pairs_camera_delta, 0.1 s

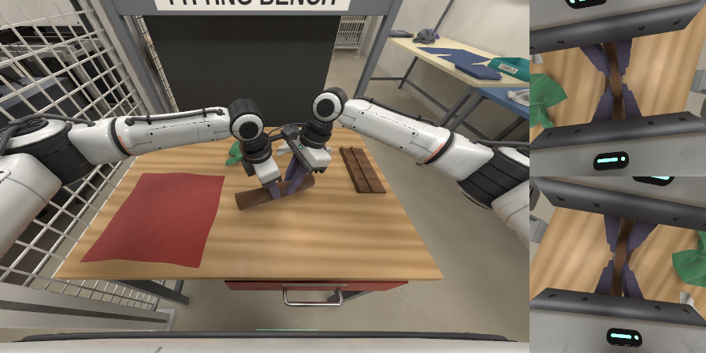R 73 31 542, -24 70 67, -33 -71 62, 21. L 28 43 532, 25 57 78, 33 71 -63, 22. Base. Head 0 49. Camera 1368, 0 -66 -75

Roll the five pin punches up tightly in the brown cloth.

R: position x=+0 y=-2 z=-3 rotation rx=-0.1 ry=+0.0 rz=+0.0 grip=-5 | L: position x=+0 y=-2 z=-2 rotation rx=+0.0 ry=-0.1 rz=-0.1 grip=-6 | base forward=+0 left=+0 turn_left=+0.0 | head pan=+0.0 tilt=-0.1
